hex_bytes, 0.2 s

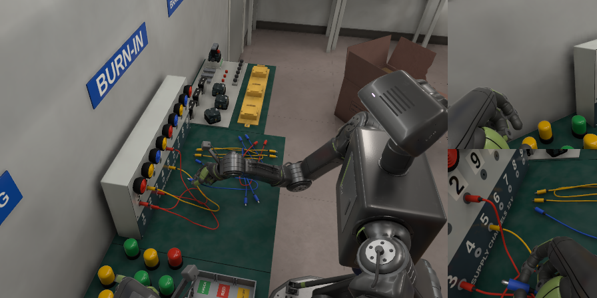R -104 925 841, -72 68 -17, 11 35 93, 1, tips 19 34 106, 20 56 108, 6 45 63, -10 43 56, -22 42 51. L -193 791 391, -12 83 54, 91 31 -27, 10, tips 18 -30 106, 18 -65 108, 6 -44 74, -10 -40 67, -21 -39 59. Base. Camera 1030, 0 67 74, 100 -1 0

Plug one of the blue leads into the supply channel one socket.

79B5F98B2800800800FFF7FE8168027FA7EA7F78008008008008008008008008008057FE802800800800E5D800800800800800800800800800800800800800800800800800800
